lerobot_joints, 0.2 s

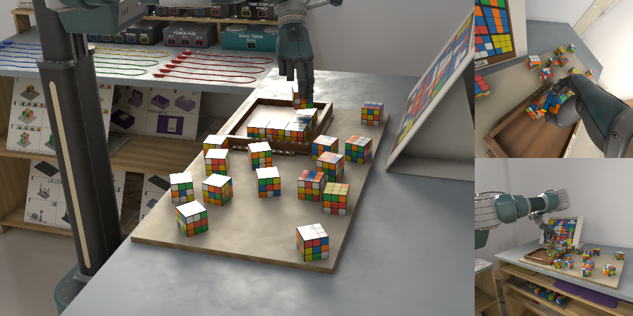R joints 97 18 -106 93 72 -104 142, 552 -49 118, 1 1 -100, 39 -92 0, 38, tips 14 20 124, 23 72 125, 6 73 125, -10 43 56, -22 41 51. Torso joints 640. Base. Camera 942 -1360 657, -35 82 -46, 93 36 -6
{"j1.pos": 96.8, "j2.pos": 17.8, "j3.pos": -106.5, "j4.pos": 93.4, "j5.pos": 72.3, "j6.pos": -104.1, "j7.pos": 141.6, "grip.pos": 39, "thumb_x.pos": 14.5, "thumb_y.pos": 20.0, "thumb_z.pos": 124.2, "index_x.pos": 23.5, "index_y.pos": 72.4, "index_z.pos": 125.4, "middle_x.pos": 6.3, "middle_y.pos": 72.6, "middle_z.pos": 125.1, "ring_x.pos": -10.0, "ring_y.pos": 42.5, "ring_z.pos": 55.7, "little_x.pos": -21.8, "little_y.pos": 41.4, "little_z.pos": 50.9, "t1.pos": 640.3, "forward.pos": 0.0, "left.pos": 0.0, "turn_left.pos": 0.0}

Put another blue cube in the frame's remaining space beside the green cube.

{"j1.pos": 100.7, "j2.pos": 15.3, "j3.pos": -112.2, "j4.pos": 92.8, "j5.pos": 85.1, "j6.pos": -104.7, "j7.pos": 156.7, "grip.pos": 24, "thumb_x.pos": 15.2, "thumb_y.pos": 31.9, "thumb_z.pos": 122.2, "index_x.pos": 22.8, "index_y.pos": 65.9, "index_z.pos": 124.4, "middle_x.pos": 6.0, "middle_y.pos": 67.0, "middle_z.pos": 124.2, "ring_x.pos": -10.1, "ring_y.pos": 43.1, "ring_z.pos": 55.5, "little_x.pos": -21.4, "little_y.pos": 41.4, "little_z.pos": 50.8, "t1.pos": 639.5, "forward.pos": 0.0, "left.pos": -0.1, "turn_left.pos": 0.0}
